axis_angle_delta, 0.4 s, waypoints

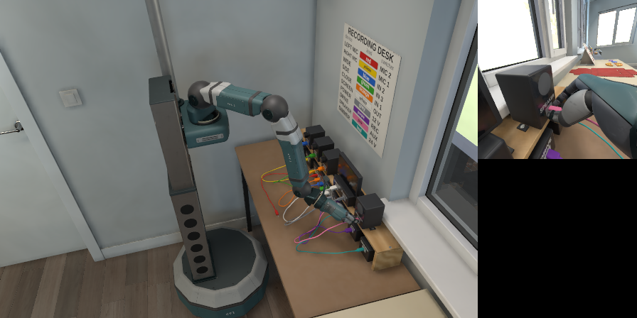R 547 -458 143, 77 -9 -63, 3 -98 19, 5, tips 15 35 124, 15 63 126, 7 45 63. Base. Camera -13 -1339 1219, 12 79 -60, 97 -21 -9

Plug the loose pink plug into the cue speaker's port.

position: -0.4 -0.1 0.6; rotation: -0.28 0.28 -0.92 0.2; gripper: 0.7; thumb: 0.0 -0.3 0.0; index: 0.0 -0.1 -0.1; middle: 0.0 -0.1 0.7
base: 0.0 0.0 0.0
